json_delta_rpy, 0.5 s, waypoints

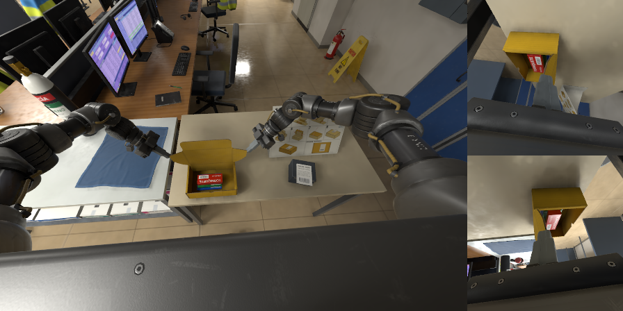R 543 -114 194, -17 62 -77, -96 -27 0, 0. L 539 272 193, -16 -62 -77, 97 -25 0, 0. Base. Head -4 57. Camera 119 -6 813, 54 -4 -84, -8 -100 0

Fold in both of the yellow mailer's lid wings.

{"right": {"position": {"x": -43.9, "y": 19.0, "z": -6.6}, "rotation": {"roll": 0.0, "pitch": 0.0, "yaw": -1.0}}, "left": {"position": {"x": -43.8, "y": -19.7, "z": -7.7}, "rotation": {"roll": -0.2, "pitch": 0.1, "yaw": -1.1}}, "base": {"forward": 0.3, "left": 0.0, "turn_left": 0.0}}
